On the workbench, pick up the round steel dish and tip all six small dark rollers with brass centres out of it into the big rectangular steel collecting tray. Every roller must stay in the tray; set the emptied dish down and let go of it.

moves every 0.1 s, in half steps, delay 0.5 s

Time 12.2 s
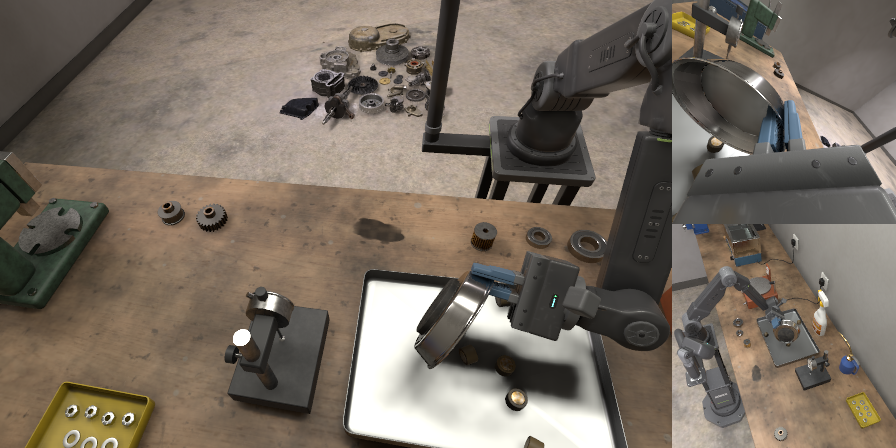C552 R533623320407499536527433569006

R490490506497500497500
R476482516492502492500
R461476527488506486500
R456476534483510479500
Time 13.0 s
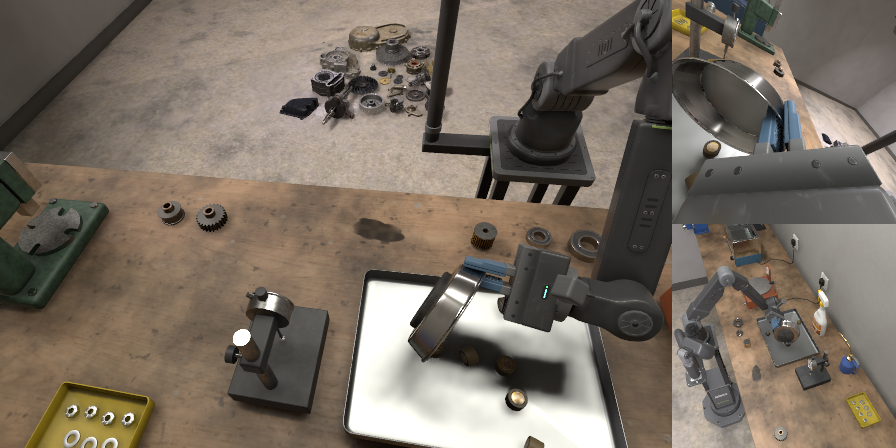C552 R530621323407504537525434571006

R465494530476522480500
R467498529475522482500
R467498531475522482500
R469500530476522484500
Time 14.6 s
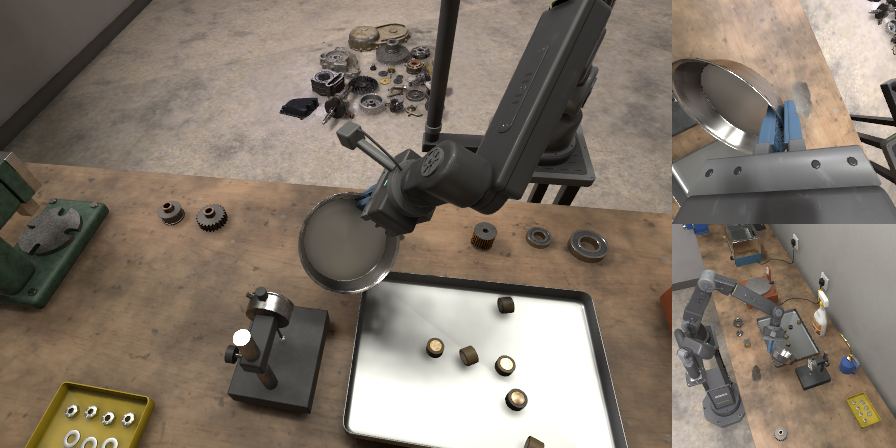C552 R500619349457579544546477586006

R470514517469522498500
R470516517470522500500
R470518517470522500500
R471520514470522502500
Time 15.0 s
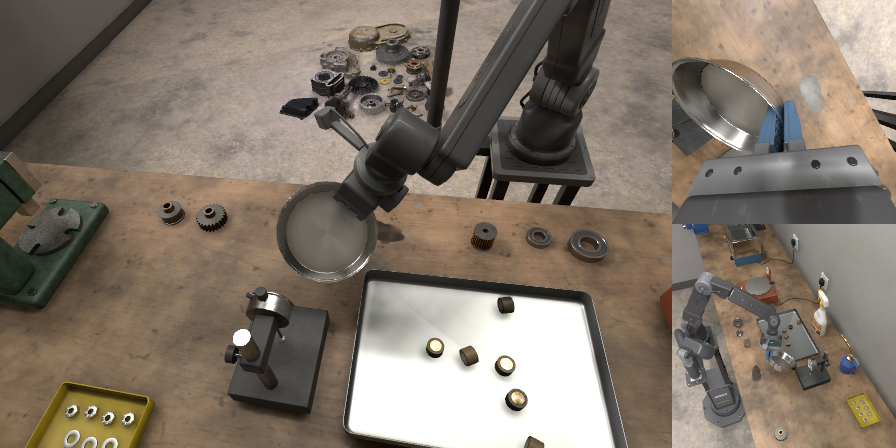C552 R493621353468589532559493580006

R470524512469522504500
R470528510469522504500
R468536511470522506500
R466544512470522506500
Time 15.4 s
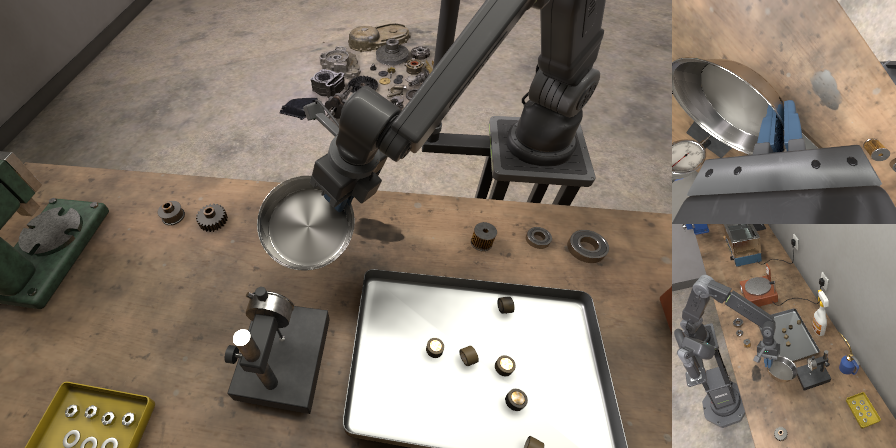C552 R487625357474595516572508569006

R467556514476518506500
R470568512484512504500
R480570510491508504500
R488564507
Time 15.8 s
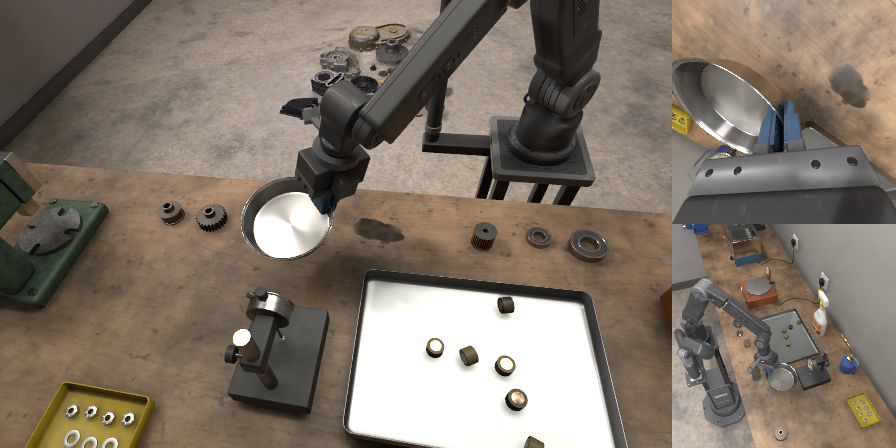C552 R480631360474596498582523553006

R493550505
R496540502
R498528501
R500518500
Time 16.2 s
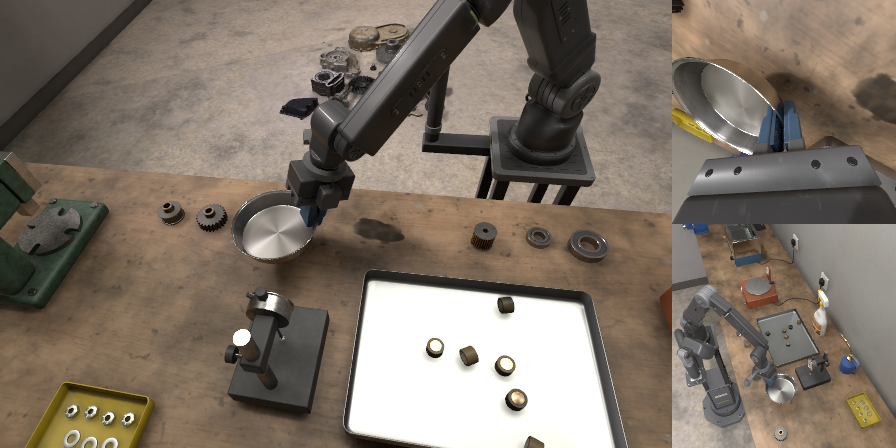C552 R474644362470595487586533539006

R500508500
R500502500
hold
hold
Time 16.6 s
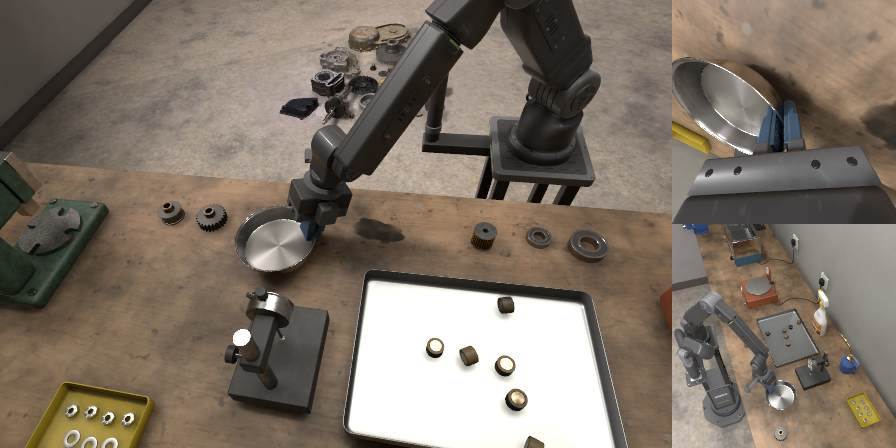C552 R472655363469594487586533538006

R500502500499500498536
hold
R500502500500500500500
hold
hold
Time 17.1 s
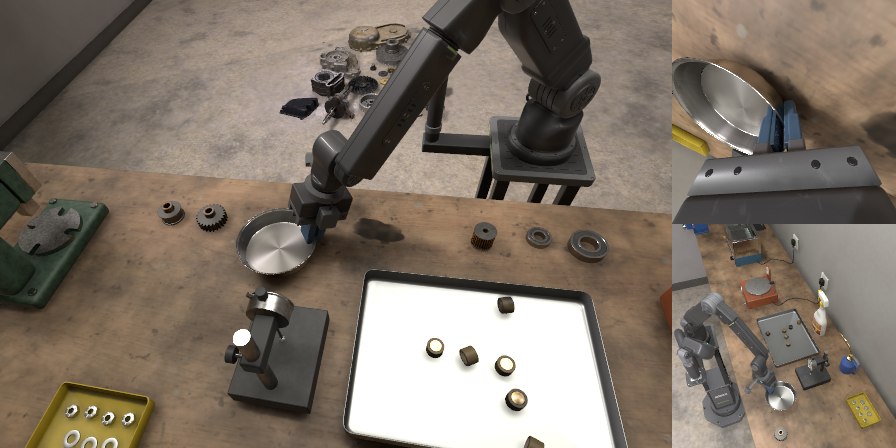C552 R472656363469594487586534538006

hold
hold
hold
R503496501
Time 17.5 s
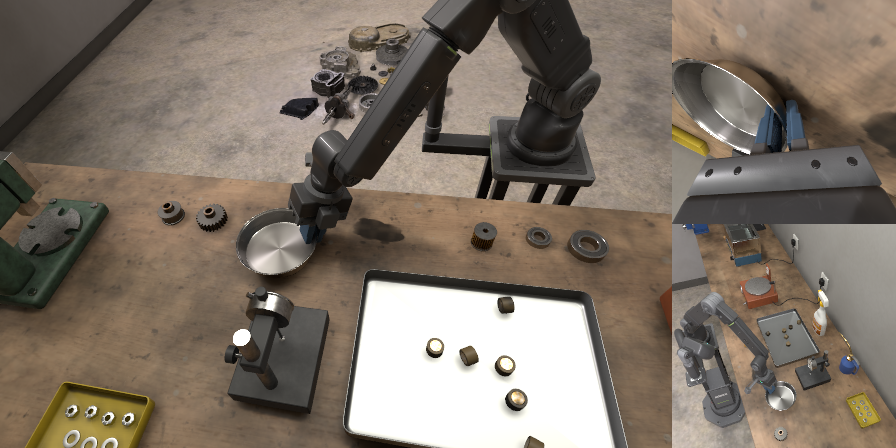C552 R472656363469594487586534538015

R505482502
R510462504
R518440508
R524426510
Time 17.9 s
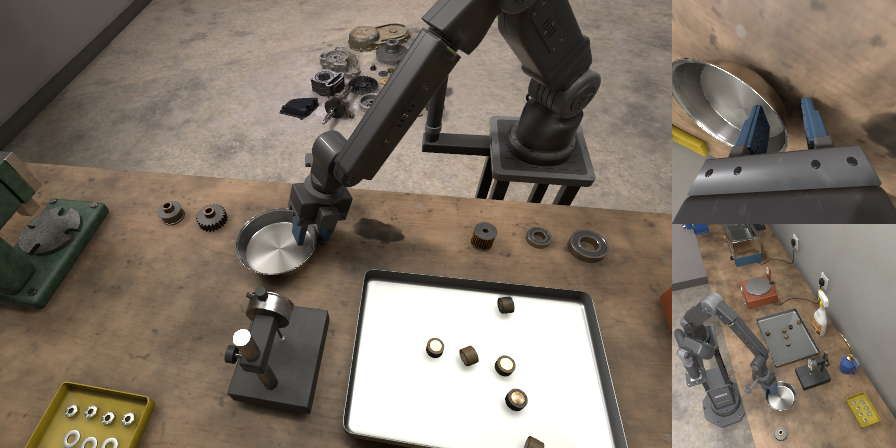C552 R472657363469594487586534538042

R524416510
R524414510
R521420509
R516434506
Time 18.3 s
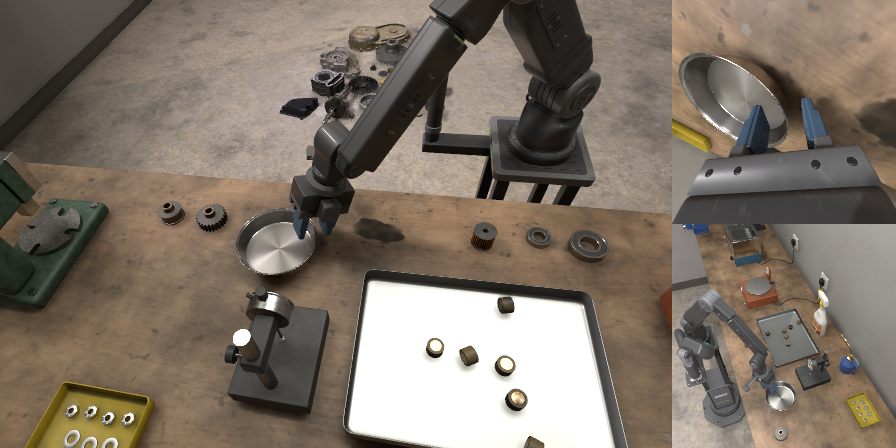C552 R474651364469594487586534538042

R510454504
R505474502
R503490501
hold
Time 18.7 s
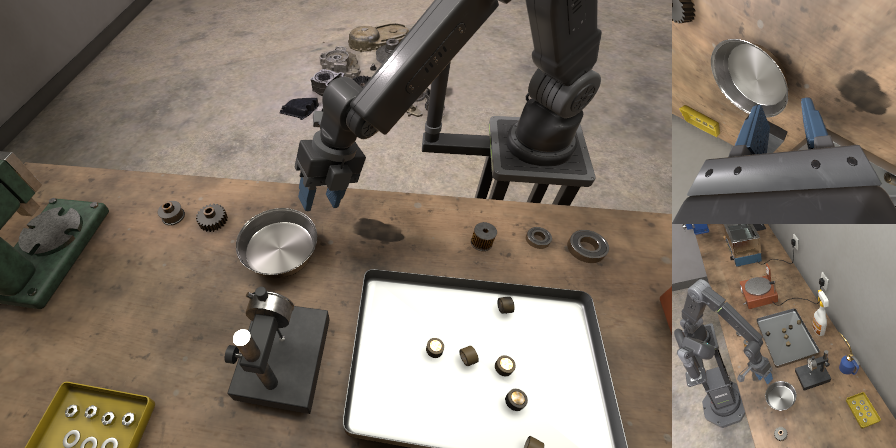C552 R479633366469594487586534538042

R500500500
hold
hold
hold
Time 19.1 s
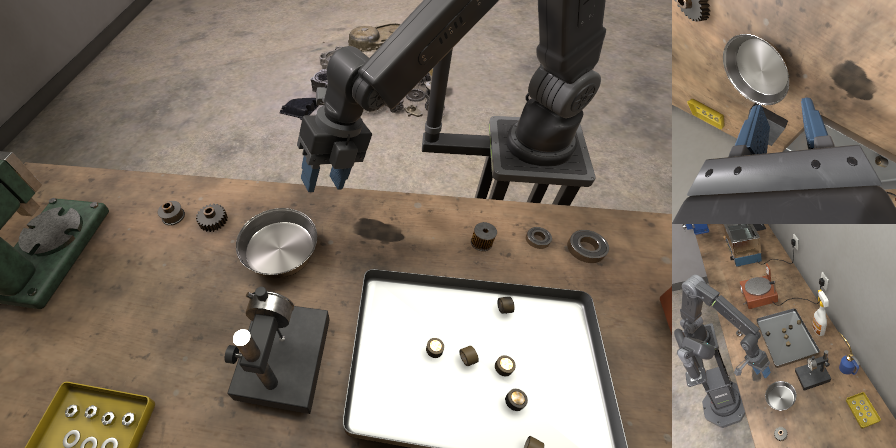C552 R481625367469594487586534538042

hold
hold
hold
hold
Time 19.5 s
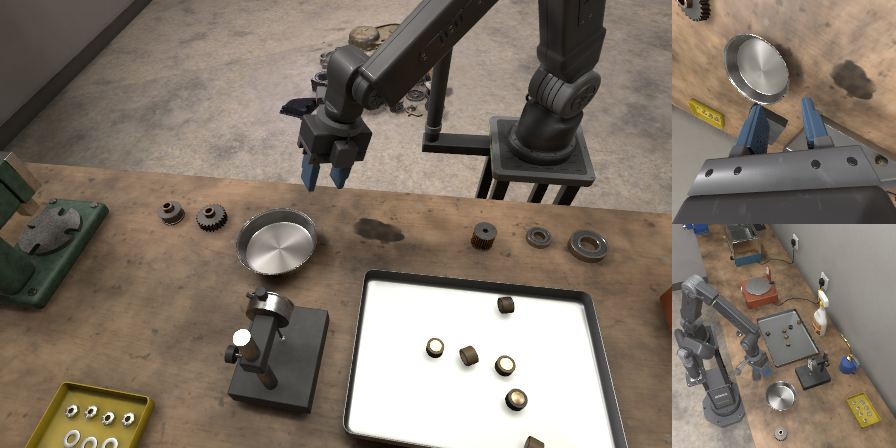C552 R481625367469594487586534538042

hold
hold
hold
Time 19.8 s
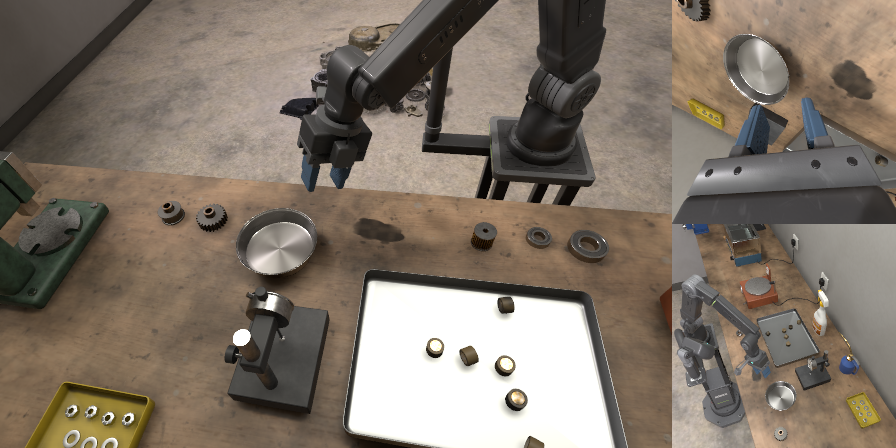C552 R481625367469594487586534538042

hold
hold
hold
hold
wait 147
done
